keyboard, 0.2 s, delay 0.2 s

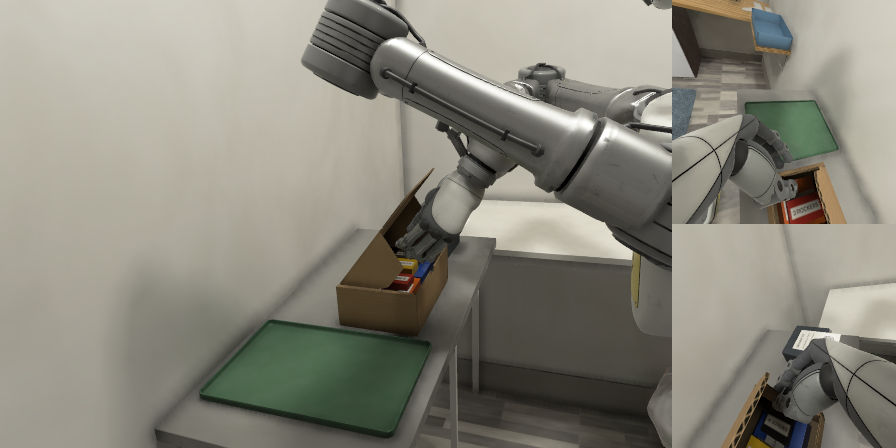R 147 412 1138, -76 65 -4, 20 29 94, 0, tips 17 40 134, 24 55 135, 7 56 135, -11 55 131. L 96 369 917, -47 66 59, 39 -45 81, 24, tips 15 -30 134, 25 -71 136, 7 -71 136, -11 -72 131. Base. Camera 565, -3 34 94, 100 9 0

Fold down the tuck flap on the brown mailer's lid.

L> d13 r17 w11 i5 q7 l9
